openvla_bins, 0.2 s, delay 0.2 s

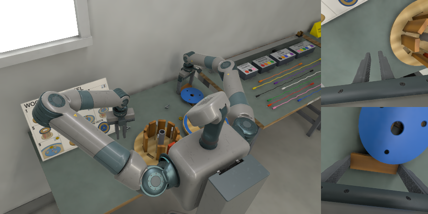R 170 -132 1960, -7 72 69, -67 48 -56, 125. L -200 145 1399, -8 71 70, 95 -15 27, 22. Base. Camera 2115, 8 -72 -69

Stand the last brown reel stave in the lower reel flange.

121 124 129 128 128 128 227 128 128 128 128 128 128 43 128 128 128
